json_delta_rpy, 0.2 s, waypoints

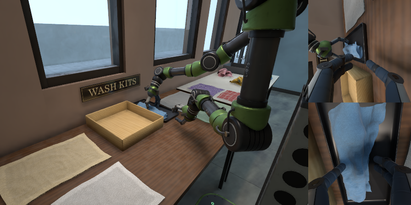R 670 -77 35, 0 2 -100, -2 -100 -2, 66, tips 0 -42 145, 12 41 147, -12 41 147. L 444 -27 75, 82 -29 -50, -47 17 -87, 30, tips 0 24 146, 12 -23 147, -12 -23 147. Base. Camera -16 749 546, 58 -71 -41, -76 -64 4

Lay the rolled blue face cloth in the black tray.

{"right": {"position": {"x": -0.5, "y": -0.2, "z": -10.2}, "thumb": {"thumb_x": 0.0, "thumb_y": 0.7, "thumb_z": -0.3}, "index": {"index_x": 0.0, "index_y": -0.1, "index_z": -0.5}, "middle": {"middle_x": 0.0, "middle_y": 0.3, "middle_z": -0.4}}, "left": {"position": {"x": 0.1, "y": 0.5, "z": -0.4}, "grip": 0.24, "thumb": {"thumb_x": 0.0, "thumb_y": 0.3, "thumb_z": 0.1}, "index": {"index_x": 0.0, "index_y": -0.8, "index_z": 0.4}, "middle": {"middle_x": 0.0, "middle_y": -0.1, "middle_z": 0.4}}, "base": {"forward": 0.5, "left": 0.0, "turn_left": 0.0}}
